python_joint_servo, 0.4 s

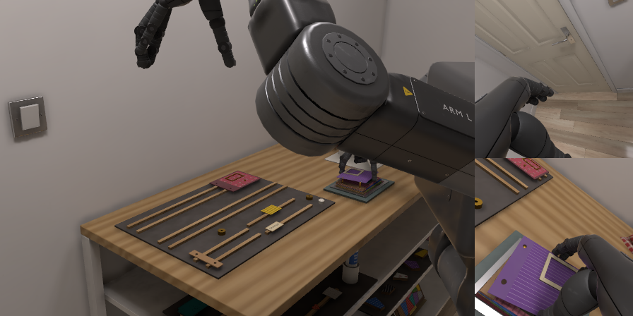R joints -46 35 71 78 84 -65 -38, 76 -714 45, 9 12 -99, 89 -46 2, 92, tips 14 -6 125, 24 101 125, 7 101 125, -10 41 60, -22 41 54. L joints 111 22 -61 88 74 -112 59, 465 81 531, 0 0 -100, -100 0 0, 96, tips 15 12 123, 21 -106 124, 4 -106 125, -13 -107 122, -28 -104 102. Torso joints 362. Base. Camera 331 787 646, 8 -93 -35, -100 -9 0
right.servo_j([-0.803, 0.614, 1.242, 1.359, 1.460, -1.126, -0.655])
right.gripper.move(0.092)
right.move_thumb(0.014, -0.006, 0.125)
right.move_index(0.024, 0.101, 0.125)
right.move_middle(0.007, 0.101, 0.125)
right.move_ring(-0.010, 0.041, 0.060)
right.move_little(-0.022, 0.041, 0.054)
left.servo_j([1.945, 0.392, -1.063, 1.542, 1.286, -1.948, 1.031])
left.gripper.move(0.096)
left.move_thumb(0.015, 0.012, 0.123)
left.move_index(0.021, -0.106, 0.124)
left.move_middle(0.004, -0.106, 0.125)
left.move_ring(-0.013, -0.107, 0.122)
left.move_little(-0.028, -0.104, 0.102)
torso.move(0.362)
base.move(0.000, 0.000, 0.000)

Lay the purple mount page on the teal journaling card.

right.servo_j([-0.809, 0.616, 1.248, 1.368, 1.460, -1.131, -0.646])
right.gripper.move(0.077)
right.move_thumb(0.015, 0.001, 0.126)
right.move_index(0.024, 0.097, 0.126)
right.move_middle(0.007, 0.099, 0.125)
right.move_ring(-0.010, 0.042, 0.058)
right.move_little(-0.021, 0.041, 0.054)
